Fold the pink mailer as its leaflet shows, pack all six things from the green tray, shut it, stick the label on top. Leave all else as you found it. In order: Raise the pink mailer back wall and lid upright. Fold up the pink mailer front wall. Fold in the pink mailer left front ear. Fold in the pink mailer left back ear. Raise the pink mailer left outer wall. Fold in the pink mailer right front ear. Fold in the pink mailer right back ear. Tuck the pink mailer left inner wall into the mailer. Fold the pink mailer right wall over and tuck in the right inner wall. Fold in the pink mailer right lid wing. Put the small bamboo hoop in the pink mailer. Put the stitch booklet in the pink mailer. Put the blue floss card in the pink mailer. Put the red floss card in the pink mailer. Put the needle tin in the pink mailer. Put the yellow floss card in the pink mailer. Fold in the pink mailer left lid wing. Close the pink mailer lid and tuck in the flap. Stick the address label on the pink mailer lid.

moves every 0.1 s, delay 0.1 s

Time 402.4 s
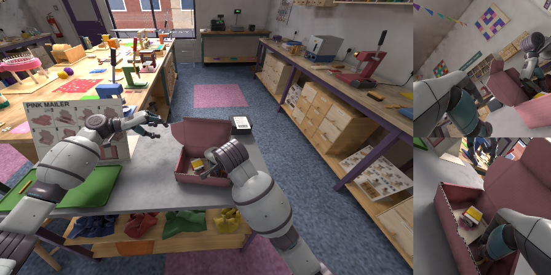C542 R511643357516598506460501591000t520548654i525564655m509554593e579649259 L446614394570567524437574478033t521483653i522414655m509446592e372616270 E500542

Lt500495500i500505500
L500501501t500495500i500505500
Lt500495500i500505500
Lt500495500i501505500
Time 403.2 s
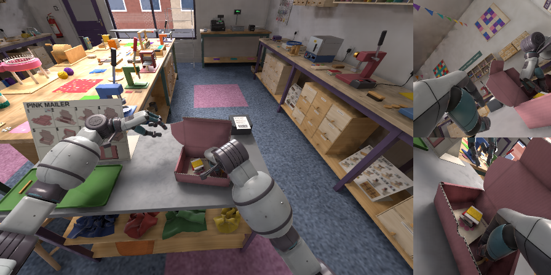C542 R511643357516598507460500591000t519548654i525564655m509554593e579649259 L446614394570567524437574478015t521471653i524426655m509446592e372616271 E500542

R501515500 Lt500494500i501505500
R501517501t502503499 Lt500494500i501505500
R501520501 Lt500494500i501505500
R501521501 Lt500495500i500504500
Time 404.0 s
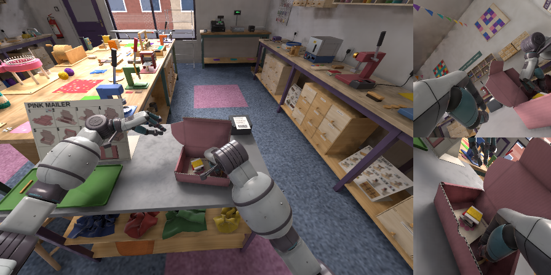C542 R511644358516598508460499592000t519548654i525564655m509554593e579649259 L446614394570567524437574478000t522458653i525435655m509446592e372616271 E500542

Rt504518494i503486495m500500497 Lt500494500
Rt505532488i505473488m500499496 Lt500494500
R501524499t506532487i506472487m500500496 L509501503t500498499i500502499
Rt504517495i502486495m500500496 L520502502t501496499i501505499m500500499
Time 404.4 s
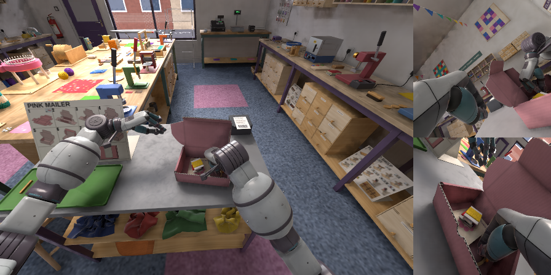C542 R511644358515598509460498592000t518551653i525562655m509554590e580650259 L446614394570567525437574478000t521452654i525435655m509446592e372616271 E500542

Rt503501500i500502501 L527502502t501495498m500500498
Rm500500501 L528502502e506503504
Rm500500504 L521501500t501490497i501508497m500500496
L512501495m500500496
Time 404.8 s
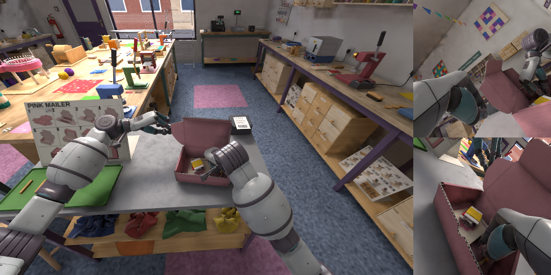C542 R511644358515598509460498592000t518551653i525563655m509554588e579650259 L457614394570567524437574478000t521452653i525436655m509446591e375618273 E500542

Rm500501503 L503500491m500500496
R501523500m500501502 L498500489m500500496
L496500488m500500496
L496501488m500500496
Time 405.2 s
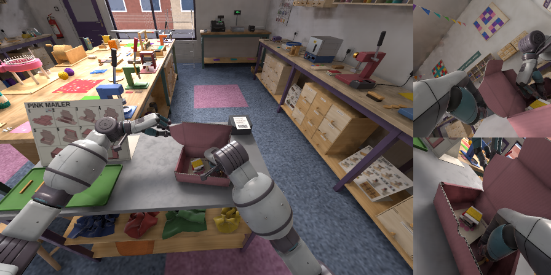C542 R511644358515598509460498592000t518550653i525563655m509555592e580650259 L458614389570567525437574478000t521451653i525436655m509446585e373619269 E500542

L496502487m500500496
L497502487m500500497
L498503487m500499497
L499504487e491499487
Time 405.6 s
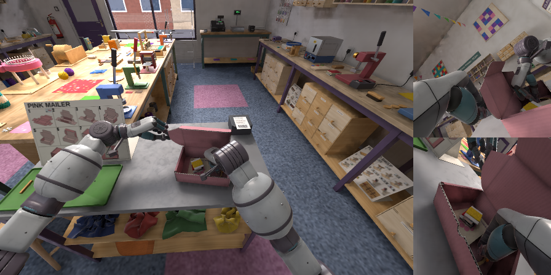C542 R511644358515598509460498592000t518550653i525563655m509555592e580650259 L457614382570567525437574478000t521451653i525436655m509446580e370619263 E500542

L499506487m500499499
L501506487
L503506488t501493498i501507498
L506505489t501494498i501506498
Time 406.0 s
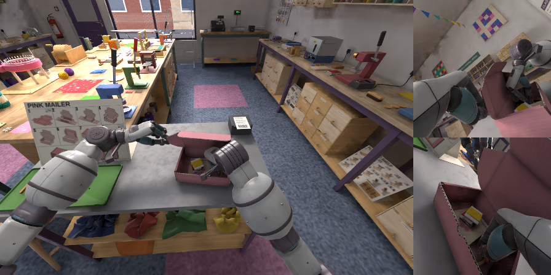C542 R511644358515598509460498592000t518550653i525563655m509555592e580650259 L457615376570567525437574478000t521451653i525436655m509445579e367619257 E500542

L509505490t501493498i501507498
L512504492t501492498i501508498
L514503494i501508497
L517502496
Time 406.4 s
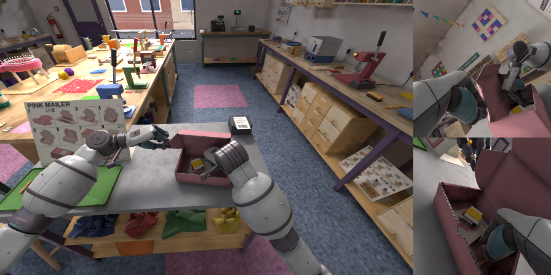C542 R511644358516598509460498592000t518550653i525563655m509555592e580650259 L460616371570567525437574478000t521451653i525436655m509445579e366620254 E500542

R501524500 L519502498500501499500
L519501501500501498500e506505503
L513502503500500498500
L506502504
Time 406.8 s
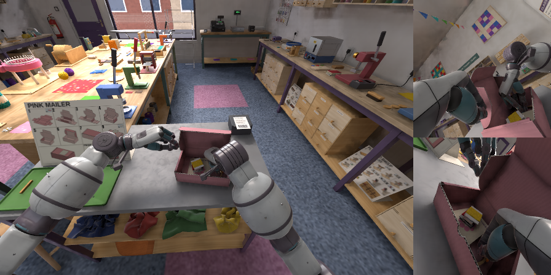C542 R511644358516598509460498592000t518550653i525563655m509555592e580650259 L467616369571566524438575479000t521451653i525436655m509445579e368622254 E500542

hold
hold
L509504504501493497500
L518505504502485495500
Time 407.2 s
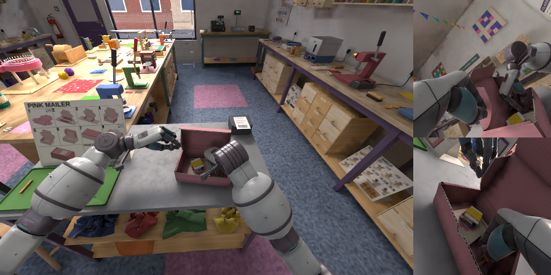C542 R511644358516598509460498592000t518550653i525563655m509555592e580650259 L468615370572565526439576478000t521451653i525436655m509445579e368622254 E500542

L522504505503481494500
L520500508503481493500
L518500513504482493500e508511488
L517501516504482494500e506507495
